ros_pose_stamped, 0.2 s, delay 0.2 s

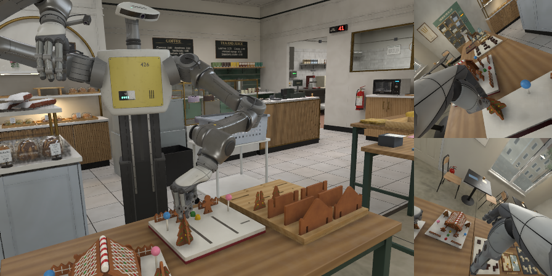R 603 -201 1323, 0 0 -100, 100 0 0, 104, tips 9 -10 133, 25 112 135, 7 113 135, -11 113 131. L 672 97 917, 1 -10 -100, -38 92 -10, 0, tips 17 -40 135, 18 -57 136, 7 -48 69, -11 -45 62. Base. Camera 1492 -14 1298, -96 22 -19, 23 97 -4
right_pose: {position: {x: 0.6026, y: -0.2007, z: 1.3228}, orientation: {x: -0.707, y: -0.707, z: 0.001, w: 0.000}}
right_gripper: {position: 0.1037}
right_thumb: {thumb_x: 0.0088, thumb_y: -0.0100, thumb_z: 0.1331}
right_index: {index_x: 0.0249, index_y: 0.1122, index_z: 0.1349}
right_middle: {middle_x: 0.0065, middle_y: 0.1127, middle_z: 0.1353}
right_ring: {ring_x: -0.0114, ring_y: 0.1131, ring_z: 0.1313}
left_pose: {position: {x: 0.6718, y: 0.0965, z: 0.9174}, orientation: {x: 0.196, y: -0.979, z: 0.049, w: 0.003}}
left_gripper: {position: 0.0000}
left_thumb: {thumb_x: 0.0167, thumb_y: -0.0398, thumb_z: 0.1347}
left_index: {index_x: 0.0176, index_y: -0.0573, index_z: 0.1361}
left_middle: {middle_x: 0.0072, middle_y: -0.0484, middle_z: 0.0694}
left_ring: {ring_x: -0.0110, ring_y: -0.0454, ring_z: 0.0618}
base: {forward: 0.0000, left: 0.0000, turn_left: 0.000}

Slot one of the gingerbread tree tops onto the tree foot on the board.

left_pose: {position: {x: 0.6717, y: 0.0957, z: 0.9051}, orientation: {x: 0.196, y: -0.979, z: 0.049, w: 0.002}}
left_thumb: {thumb_x: 0.0188, thumb_y: -0.0481, thumb_z: 0.1324}
left_index: {index_x: 0.0186, index_y: -0.0497, index_z: 0.1339}
left_middle: {middle_x: 0.0072, middle_y: -0.0484, middle_z: 0.0693}
left_ring: {ring_x: -0.0110, ring_y: -0.0455, ring_z: 0.0617}
base: {forward: 0.0001, left: -0.0001, turn_left: 0.000}
